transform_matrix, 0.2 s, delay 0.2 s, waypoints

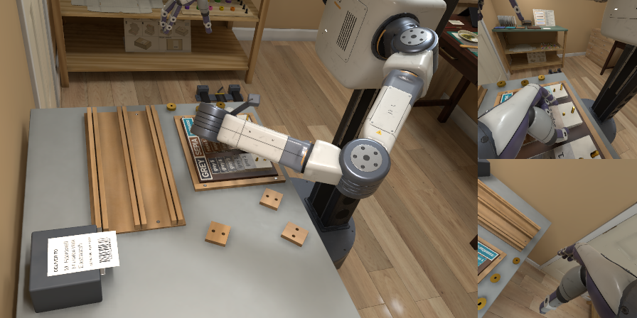R 520 -115 192, 0 0 -100, 100 0 0, 96, tips 15 -12 123, 21 106 124, 4 106 125, -13 107 122, -28 104 102. L 416 157 30, -62 0 -79, 2 100 -1, 32, tips 15 -14 124, 15 -79 125, 6 -44 67, -10 -42 59, -22 -40 53. Camera 799 936 731, -33 -67 -67, -94 29 17
right matrix: 0.000 1.000 0.000 0.520 1.000 0.000 0.000 -0.115 0.000 0.000 -1.000 0.192; gripper: 0.096; thumb: 0.015 -0.012 0.123; index: 0.021 0.106 0.124; middle: 0.004 0.106 0.125; ring: -0.013 0.107 0.122; little: -0.028 0.104 0.102
left matrix: -0.785 0.023 -0.619 0.416 0.025 1.000 0.005 0.157 0.619 -0.012 -0.785 0.030; gripper: 0.032; thumb: 0.015 -0.014 0.124; index: 0.015 -0.079 0.125; middle: 0.006 -0.044 0.067; ring: -0.010 -0.042 0.059; little: -0.022 -0.040 0.053

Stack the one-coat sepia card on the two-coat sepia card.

right matrix: 0.000 1.000 0.000 0.520 1.000 0.000 0.000 -0.114 0.000 0.000 -1.000 0.192
left matrix: -0.785 0.022 -0.619 0.416 0.025 1.000 0.004 0.157 0.619 -0.012 -0.786 0.041; gripper: 0.038; thumb: 0.015 -0.009 0.124; index: 0.015 -0.084 0.125; ring: -0.010 -0.042 0.058; little: -0.021 -0.040 0.053
